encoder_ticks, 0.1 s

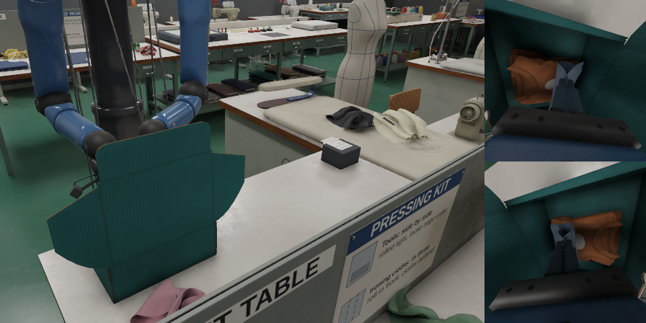R joints -5 -21 113 2 -69 -84, 392 -180 123, 39 7 -92, -92 2 -39, 6. L joints -50 -1 95 -15 -76 -38, 392 -73 124, 39 -9 -92, 92 3 39, 3. Torso joints 841. Base. Camera 1173 -422 724, -70 54 -46, 60 80 3
1988,1812,3332,2069,1267,1087,6,1476,2037,3131,1880,1188,1621,3,841,0,0,2048

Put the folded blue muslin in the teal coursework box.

1988,1811,3315,2071,1262,1087,7,1470,2036,3113,1891,1189,1629,1,841,0,0,2048
